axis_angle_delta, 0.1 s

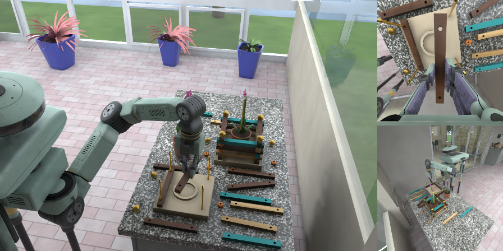R 628 164 181, -2 0 -100, 97 -23 -2, 19. Base. Camera 769 -643 967, -14 79 -59, 98 18 0

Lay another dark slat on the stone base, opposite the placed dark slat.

position: 4.1 2.7 0.0; rotation: 0.09 -0.15 0.99 6.5; gripper: 0.0
base: 0.0 0.0 0.0
